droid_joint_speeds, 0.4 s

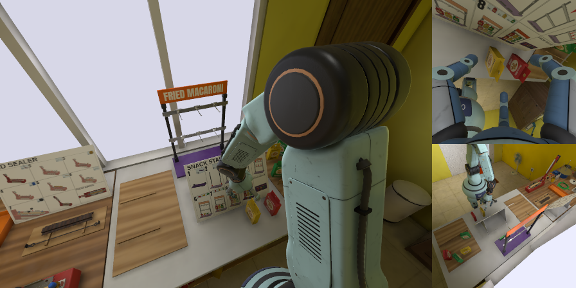R joints -3 17 133 -46 32 140, 360 -75 975, 6 -37 -93, -11 -92 37, 100, tips 0 -58 147, 50 29 147, -50 29 147. Torso joints 318. Base. Camera 47 181 1578, 70 -26 -66, -35 -94 0

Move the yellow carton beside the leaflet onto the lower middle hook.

[-0.02, 0.42, 0.09, -0.35, -0.11, 0.26, 0.30, 0.000, 0.000, 0.000, 0.000, 0.000, 0.000, 0.000, 0.000, 0.000, 0.000, 0.000, 0.000, 0.000]
